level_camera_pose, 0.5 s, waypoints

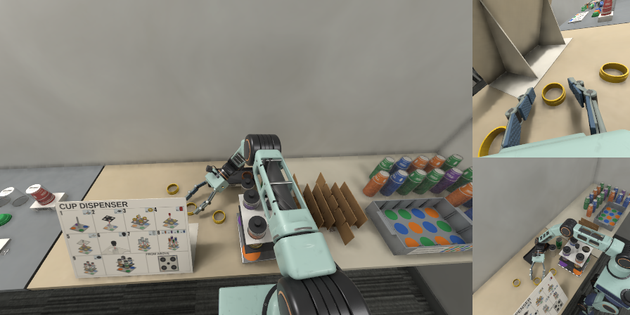R -200 733 458, -72 43 -54, -60 -1 80, 80. Base. Camera 773, 0 69 72, 100 0 0
R450683365428543446440499580080 B500500500

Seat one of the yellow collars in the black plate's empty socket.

R449686364428543446440499580080
